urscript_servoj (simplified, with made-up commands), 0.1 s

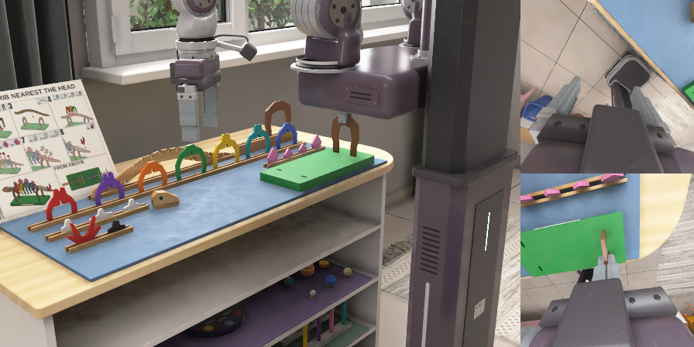R joints 11 25 45 108 0 1 -11, 329 -243 869, 1 0 -100, 0 -100 0, 5. L joints 73 8 24 128 1 21 -44, 137 438 1007, 0 -1 -100, 49 -87 1, 94. Torso joints 775. Base. Camera -695 1147 1280, 66 -68 -31, -72 -69 -2
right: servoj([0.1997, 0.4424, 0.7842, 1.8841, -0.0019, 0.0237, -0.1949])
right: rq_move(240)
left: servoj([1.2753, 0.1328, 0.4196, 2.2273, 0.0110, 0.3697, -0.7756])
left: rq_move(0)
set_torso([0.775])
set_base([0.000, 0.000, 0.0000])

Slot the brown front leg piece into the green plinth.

right: servoj([0.2016, 0.4208, 0.8209, 1.8578, 0.0129, 0.0314, -0.2114])
right: rq_move(255)
left: servoj([1.2741, 0.1406, 0.4049, 2.2363, 0.0099, 0.3678, -0.7734])
set_base([0.000, 0.000, 0.0004])
